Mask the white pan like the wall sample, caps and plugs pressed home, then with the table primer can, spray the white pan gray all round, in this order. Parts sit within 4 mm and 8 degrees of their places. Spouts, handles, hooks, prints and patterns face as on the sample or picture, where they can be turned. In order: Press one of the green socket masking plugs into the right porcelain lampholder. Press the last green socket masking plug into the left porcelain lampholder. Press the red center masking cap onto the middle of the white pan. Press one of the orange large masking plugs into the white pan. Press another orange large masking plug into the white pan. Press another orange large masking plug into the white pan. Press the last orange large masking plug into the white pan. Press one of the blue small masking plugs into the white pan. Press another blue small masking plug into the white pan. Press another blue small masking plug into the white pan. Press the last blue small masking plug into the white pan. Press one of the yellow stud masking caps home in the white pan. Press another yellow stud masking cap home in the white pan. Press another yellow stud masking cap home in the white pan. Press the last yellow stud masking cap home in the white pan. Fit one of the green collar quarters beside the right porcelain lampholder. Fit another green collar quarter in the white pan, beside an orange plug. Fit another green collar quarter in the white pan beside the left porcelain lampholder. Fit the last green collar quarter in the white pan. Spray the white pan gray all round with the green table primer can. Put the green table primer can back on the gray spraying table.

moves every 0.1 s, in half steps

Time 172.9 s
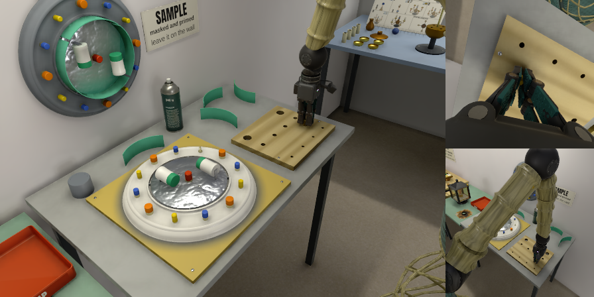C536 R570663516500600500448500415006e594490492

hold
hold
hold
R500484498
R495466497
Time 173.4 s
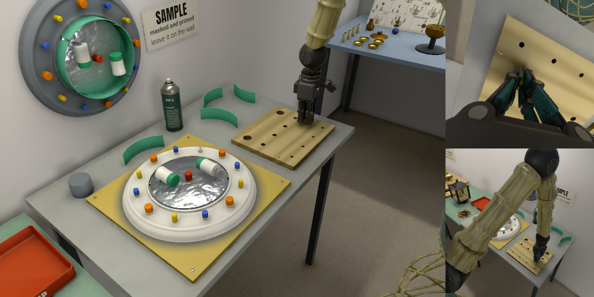C536 R570661516500600500448500415006e595490492

R474446486
R450436473
R425444463502500500500
R409458457
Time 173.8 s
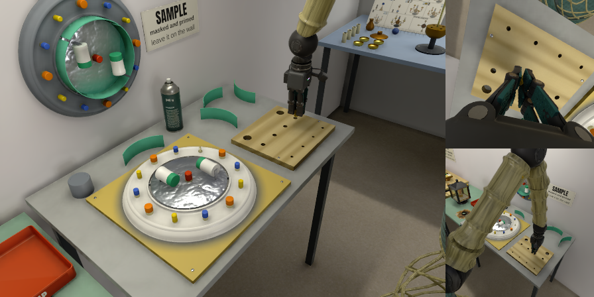C536 R557649510500600501448501415006e594482480

R402476452e458494455
R400488453
R398494453
R397498452
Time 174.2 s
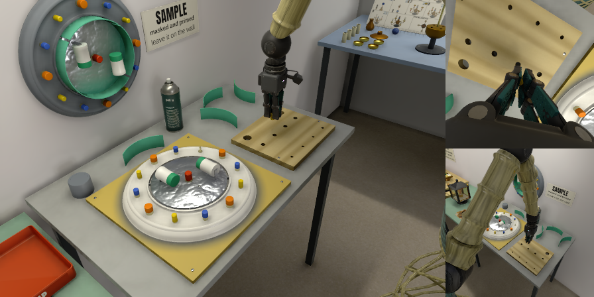C536 R535647500501600500448501415006e582482470

R399500449
R399500451
R400500453
R398500453
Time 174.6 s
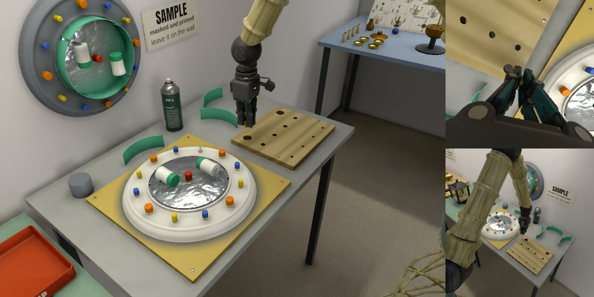C536 R513647489500600500448500415006e570486461

R397500452
R399500451
R399504451
R402508454
